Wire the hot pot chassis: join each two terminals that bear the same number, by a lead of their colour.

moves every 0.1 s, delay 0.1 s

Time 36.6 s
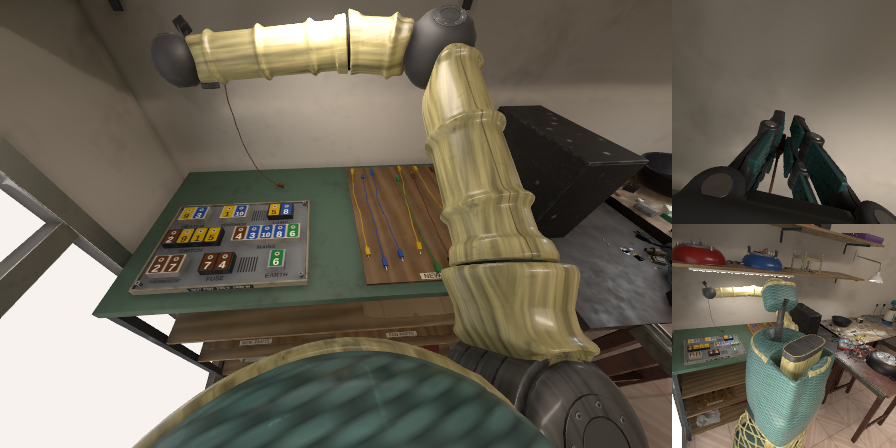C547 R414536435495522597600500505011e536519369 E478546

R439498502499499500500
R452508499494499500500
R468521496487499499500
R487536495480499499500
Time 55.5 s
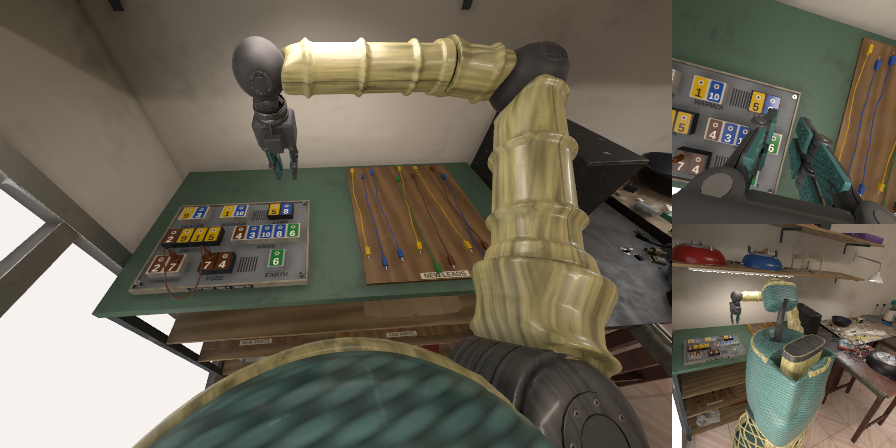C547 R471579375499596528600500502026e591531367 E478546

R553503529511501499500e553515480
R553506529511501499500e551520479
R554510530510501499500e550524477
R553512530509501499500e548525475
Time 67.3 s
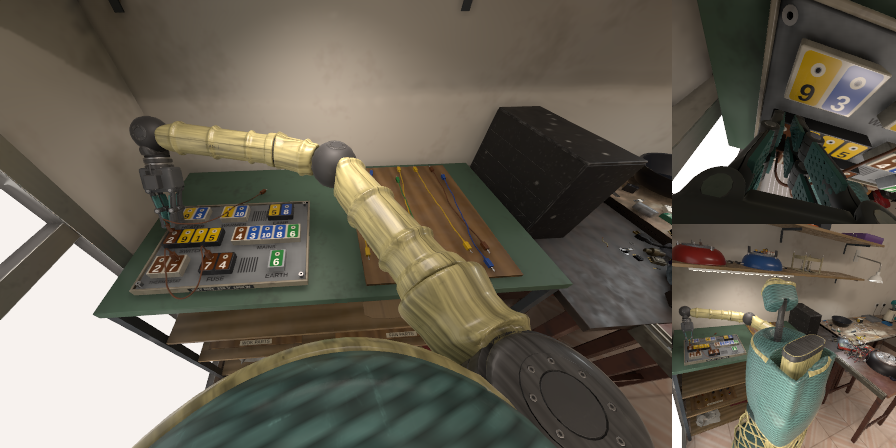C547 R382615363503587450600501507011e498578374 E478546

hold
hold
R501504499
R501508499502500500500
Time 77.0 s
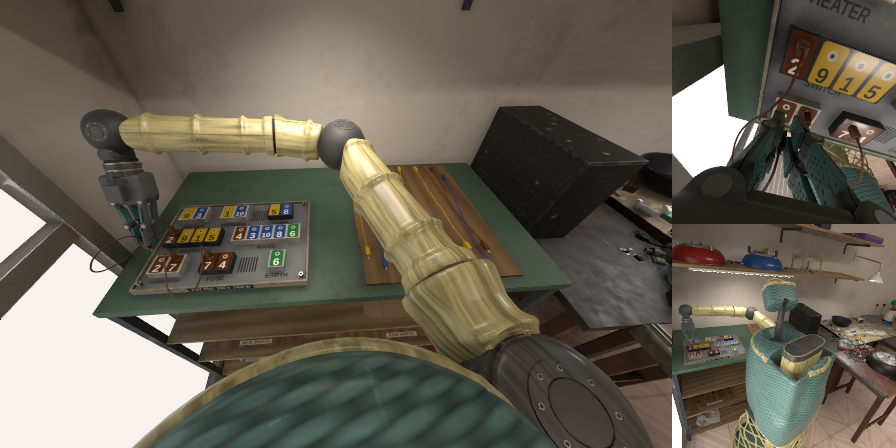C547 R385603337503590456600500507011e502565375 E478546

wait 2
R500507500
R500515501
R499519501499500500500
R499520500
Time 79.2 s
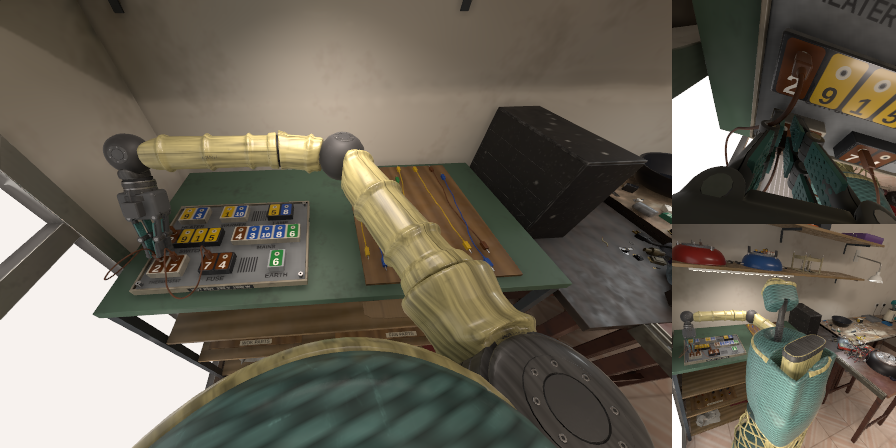C547 R385615338502589454600501506011e503573376 E478546

R500508500502500499500
R500507500
R500506500
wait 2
R501504499507500500500
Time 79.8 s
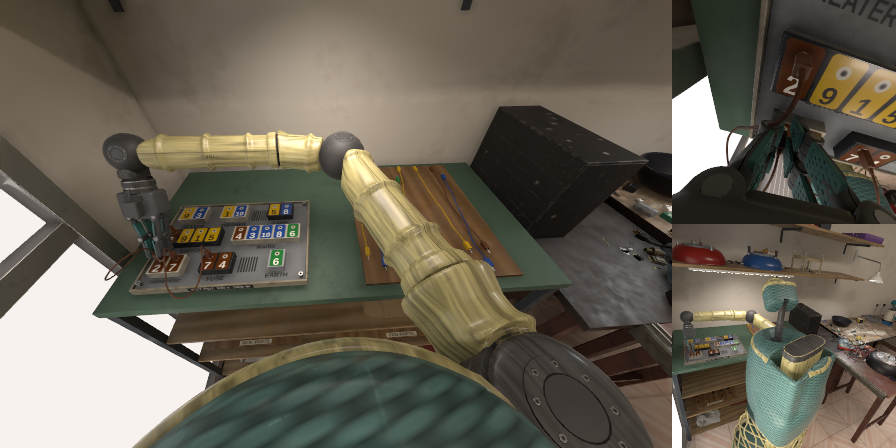C547 R385615338502589454600501506011e503573375 E478546

R501502497512500500500
R501502497510500500500
hold
R500505498499499500500
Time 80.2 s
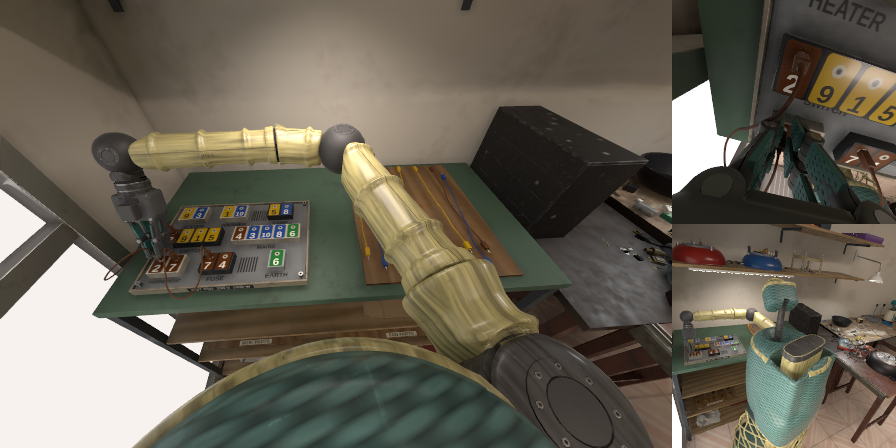C547 R385614338502593463600500506011e503568375 E478546

R500505499498499499500
hold
R501505498
R501505498500500500500
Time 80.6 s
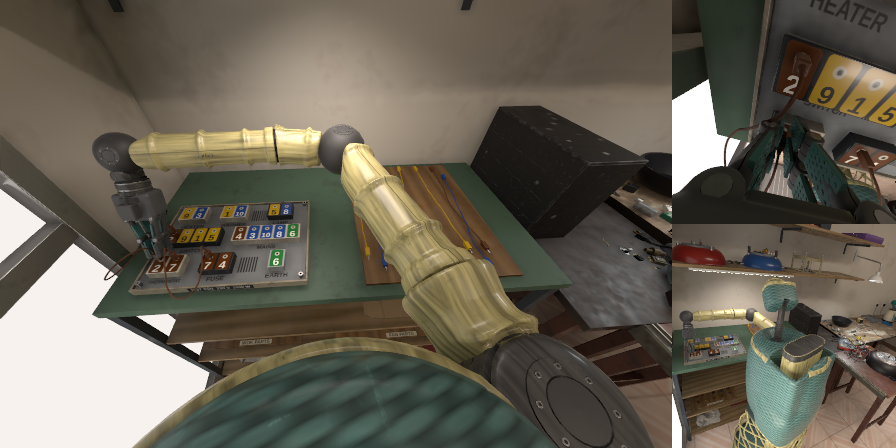C547 R385615338502592462600500507011e503568375 E478546

hold
R500506498
R500510498501500499500
R500515497502500500500
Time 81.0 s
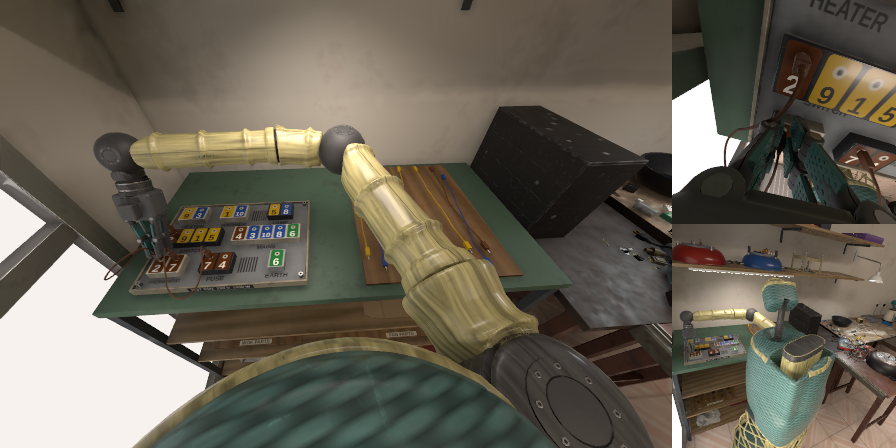C547 R385615338502592461600501506011e503569375 E478546

R500515497502500500500e499507500
R500512498e499506500
R500507498501500499500e499504500
R500503498500500499500
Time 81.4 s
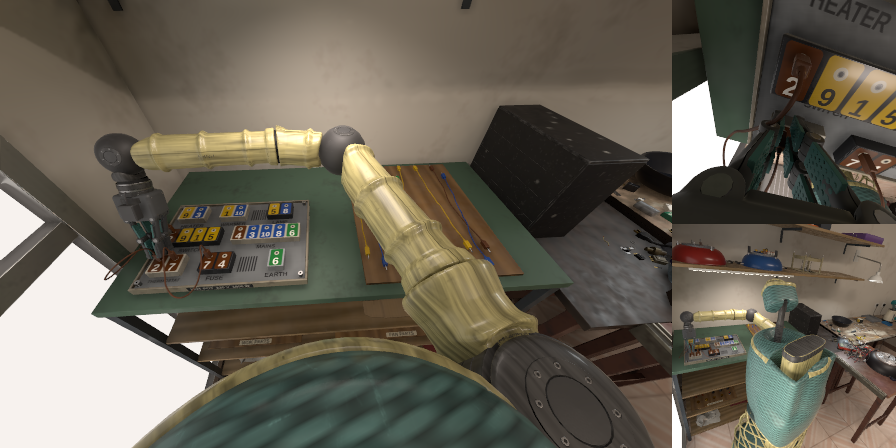C547 R385615338501592462600501506011e503570375 E478546

R500502498
hold
hold
R500500500
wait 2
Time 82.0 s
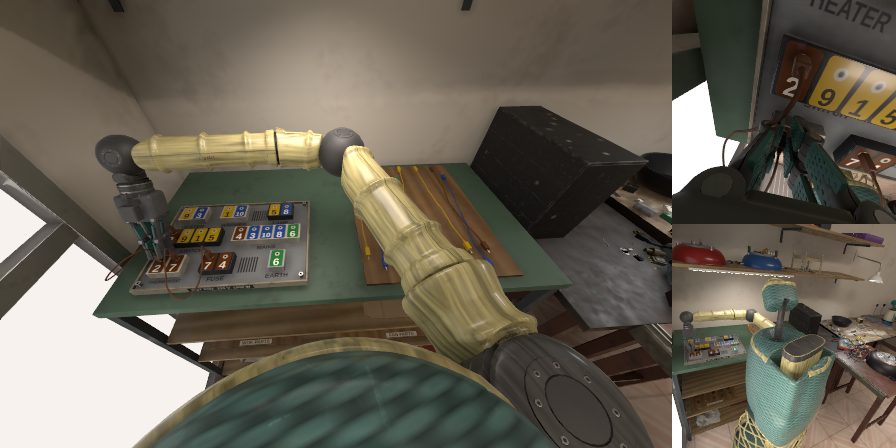C547 R385616338502592461600500506011e503570375 E478546

hold
R500500499500500500511
hold
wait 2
R500497501
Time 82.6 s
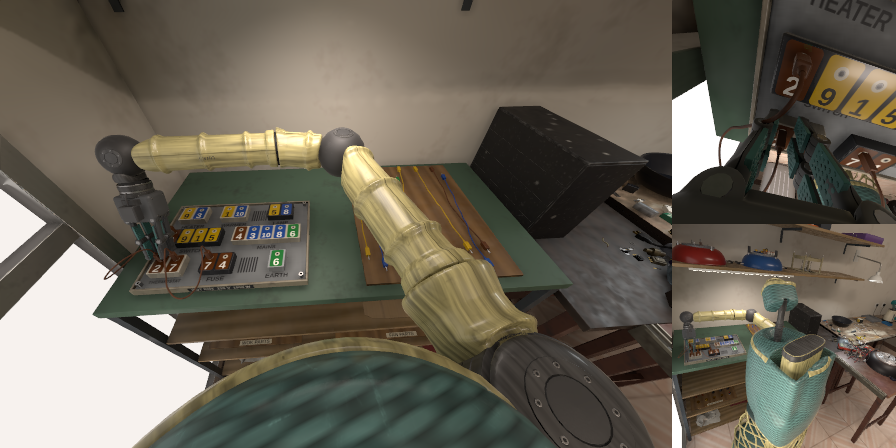C547 R385616338502592461600500506022e503570375 E478546

R500489502
R500477505502500500504
R499460508507500500500
R500447511512500501500e498457494
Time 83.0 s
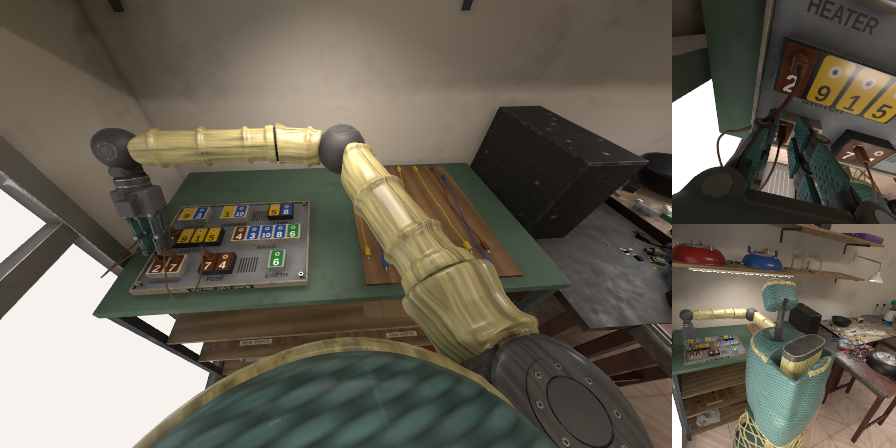C547 R385611339502593462600500506023e503567375 E478546

R504441511518500501500e502449492
R512447513521500501500
R525461517519500501500
R539477522515500501500
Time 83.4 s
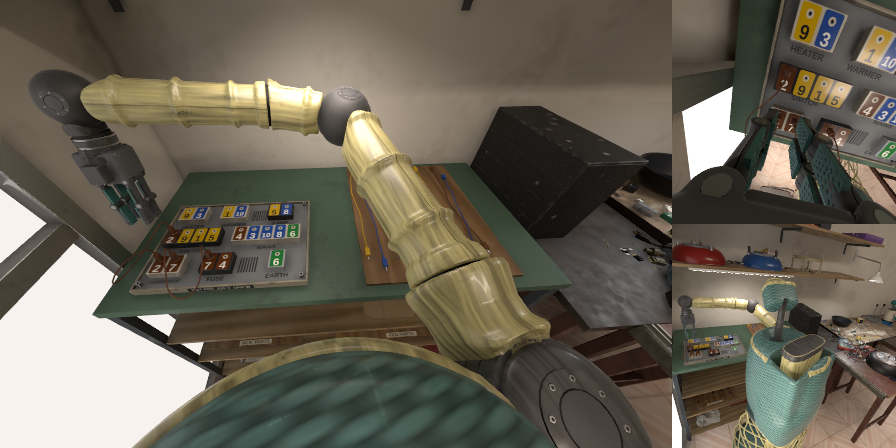C547 R388587344501599486600500506026e505545372 E478546

R550490527512500501500e550483509
R555496527511500500500e555491510
R556498526510500500500e556493508
R556498526510501500500e557493505
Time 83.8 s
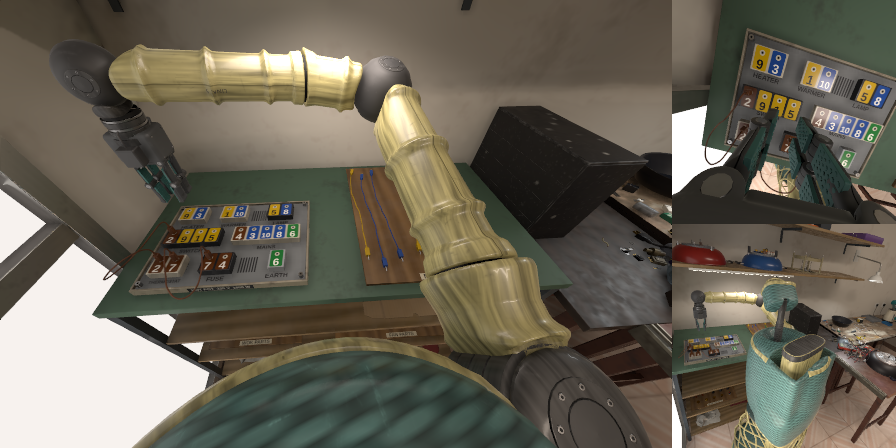C547 R408581355499600507600500506026e525536375 E478546

R557498527510501500500e558496503
R557498527510500499500e557497500
R556499527510500499500e557498498
R555498527510500500500e558500495
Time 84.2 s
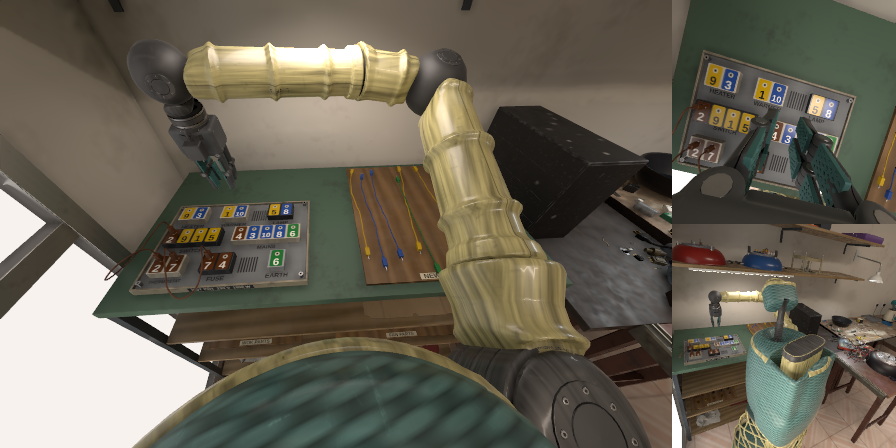C547 R433580367499597523600500505026e552534376 E478546

R556498526511501500500e558502493
R556499526511501500500e558504490
R555499526510500500500e558507488
R556499526510500500500e558510485
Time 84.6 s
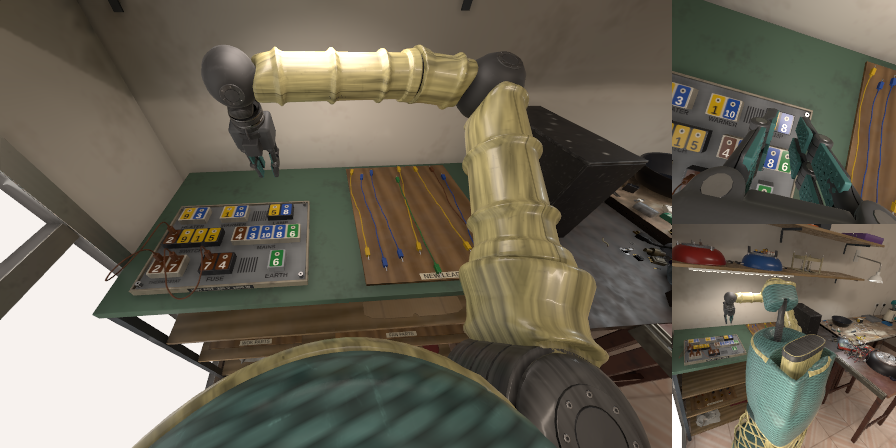C547 R458579378498592539600500505026e578535373 E478546

R556499526510501500500e559511482
R556501526510501500500e557515480
R555504526510501500500e555518478
R555508526509501500500e554521475
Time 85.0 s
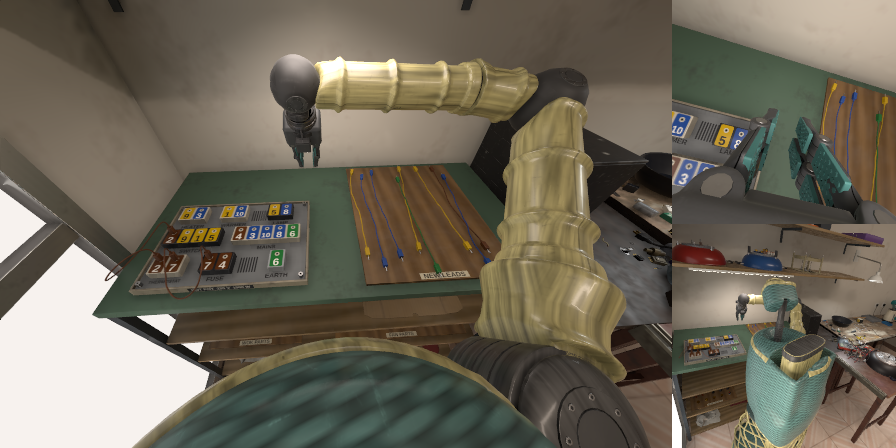C547 R483579390497585552600501504026e604540365 E478546

R554512525508500500500e551525473
R553515525508500500500
R553516525508500500500
R553516525508501500500
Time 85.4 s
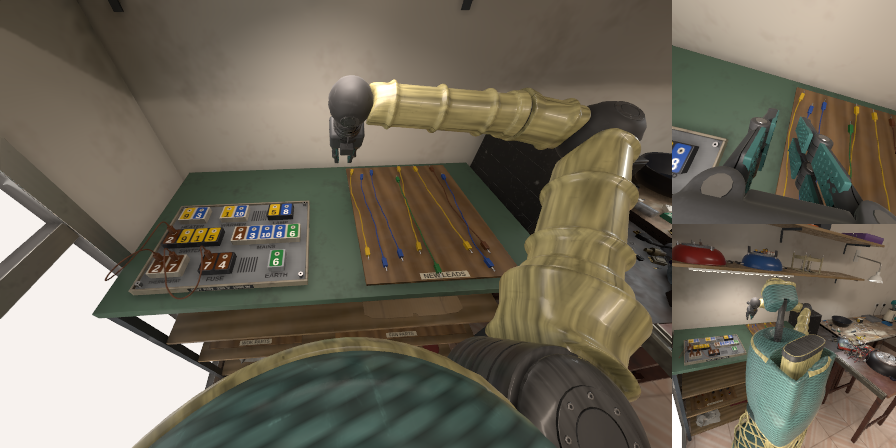C547 R508584401497578563600501504026e628551352 E478546

R553516525508501500500
R553516525507500500500
R554516525508500500500
R553517524508501500500
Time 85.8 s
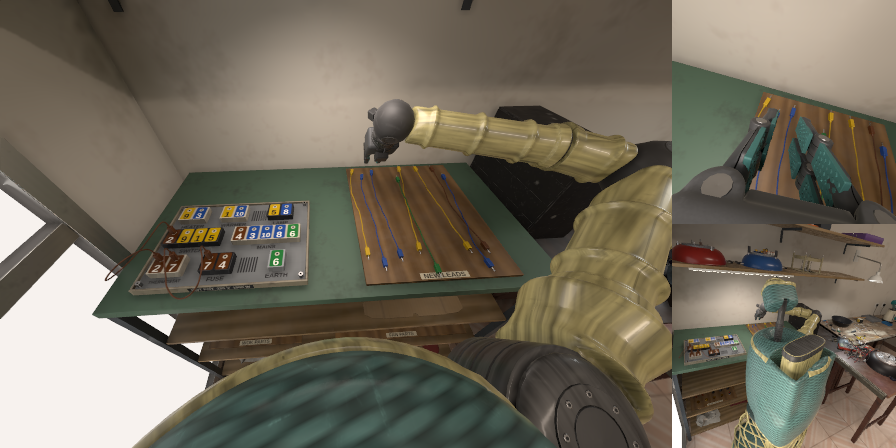C547 R532591413497570571600500504026e647562336 E478546

R550519523508501500500
R543524520509500500500
R532531513510500500500
R519534506510500500500
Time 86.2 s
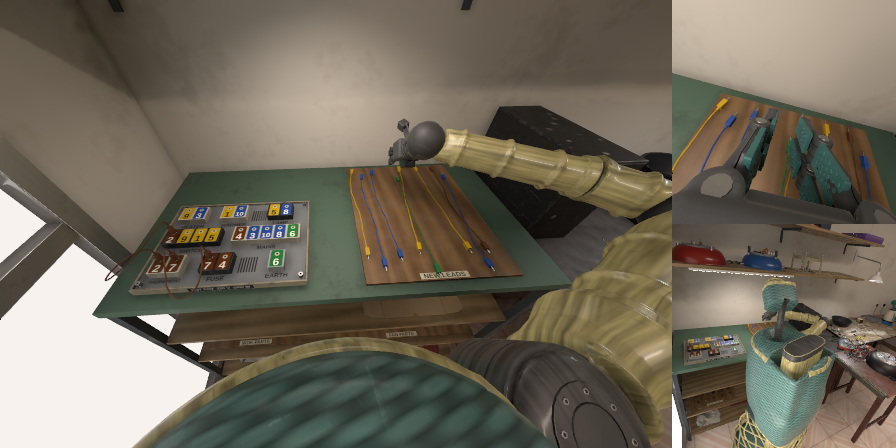C547 R556602424498559581600500503026e662574316 E478546

R506529501508500501500
R500520499505500501500
R499509499
R499502499
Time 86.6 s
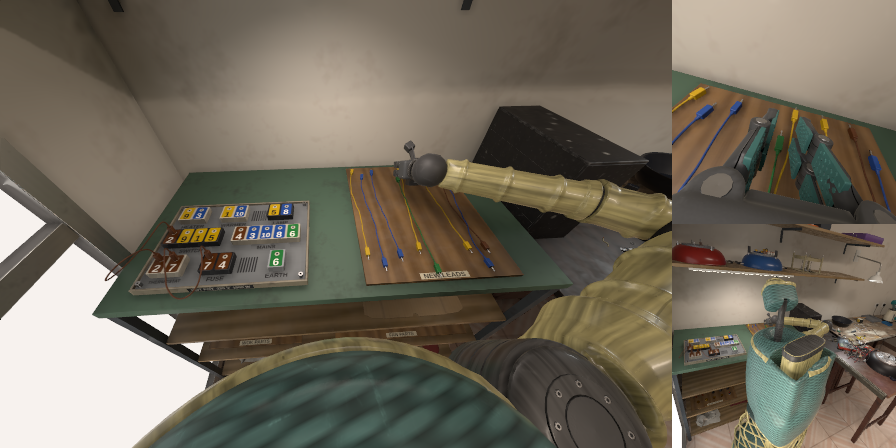C547 R559613424497551586600500503026e663576313 E478546

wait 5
R499499500
hold
hold
R499506505501501499496
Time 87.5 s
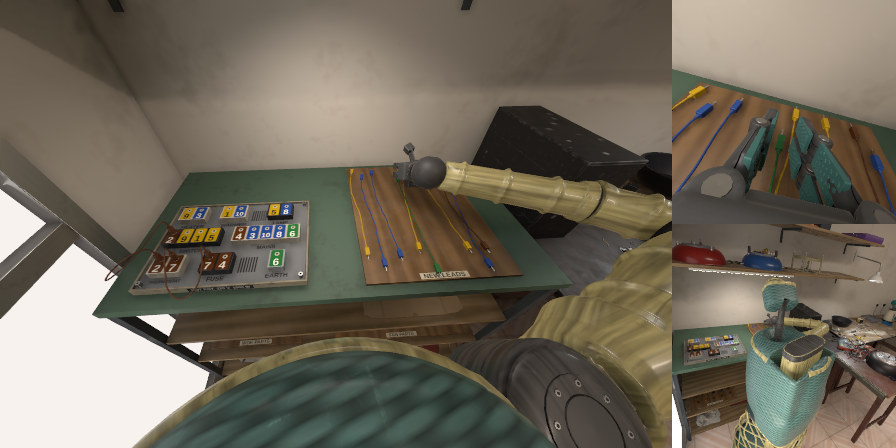C547 R559613424497551586600501503026e663576313 E478546

R500512510
R499515510
R500514506
R497511504
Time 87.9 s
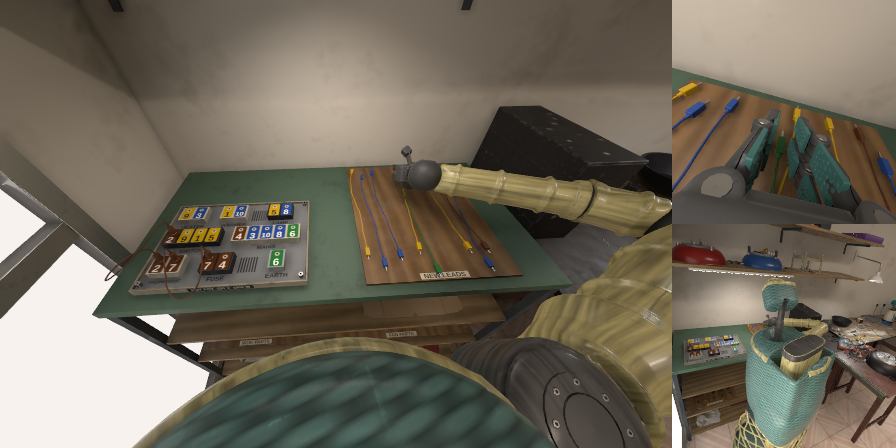C547 R559618428498550587600500502022e662576316 E478546

R495506504
R496504503
R499504501
R500503499
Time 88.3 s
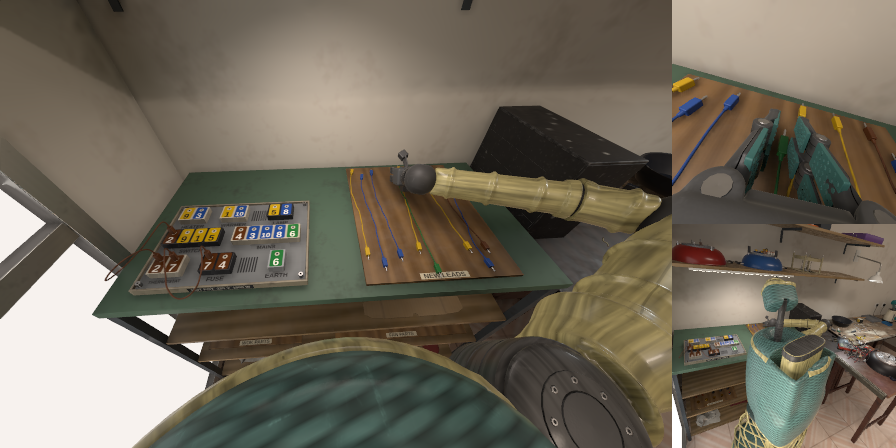C547 R558622430498550587600500502022e661576318 E478546

hold
hold
R499500500500500500478
hold
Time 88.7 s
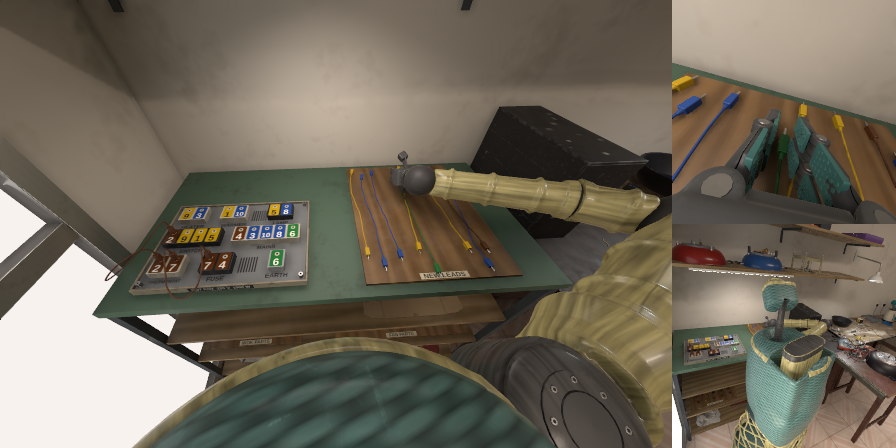C547 R558622430498550587600500502022e660576319 E478546

hold
hold
R500498499
R500490498
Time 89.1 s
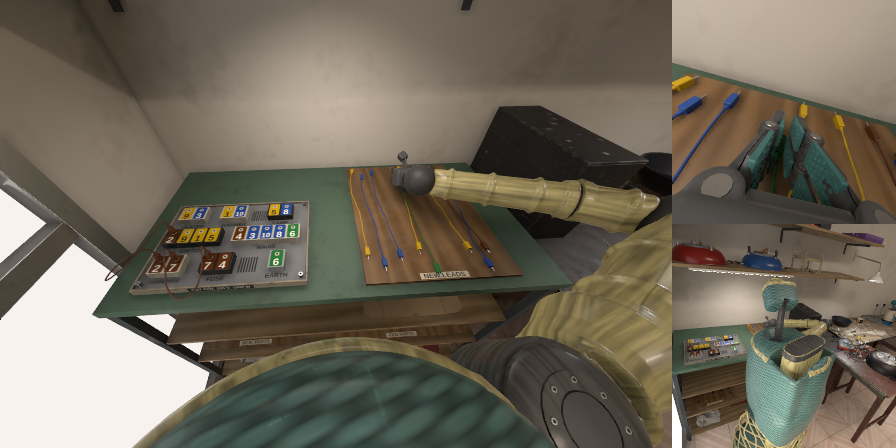C547 R558622430498550587600500502011e660576319 E478546

R499479497
R497463495501500500500
R494450495502500500500
R487443497504499500500
